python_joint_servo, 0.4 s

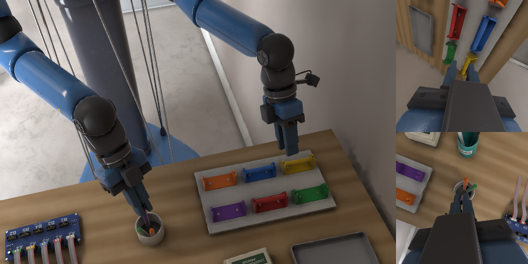R joints -26 -6 100 -7 -62 5, 478 -44 84, 52 14 -85, 37 -92 8, 9. L joints 17 -11 107 7 -68 -110, 466 307 98, 49 3 -87, -87 3 -49, 26. Torso joints 832. Camera 849 -59 833, -55 21 -81, 37 93 -1
right.servo_j([-0.462, -0.113, 1.743, -0.123, -1.078, 0.085])
right.gripper.move(0.009)
left.servo_j([0.300, -0.185, 1.870, 0.129, -1.187, -1.914])
left.gripper.move(0.026)
torso.move(0.832)

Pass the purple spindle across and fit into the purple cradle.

right.servo_j([-0.395, -0.118, 1.856, 0.032, -1.192, 0.084])
right.gripper.move(0.000)
left.servo_j([0.140, -0.209, 1.984, 0.216, -1.307, -1.638])
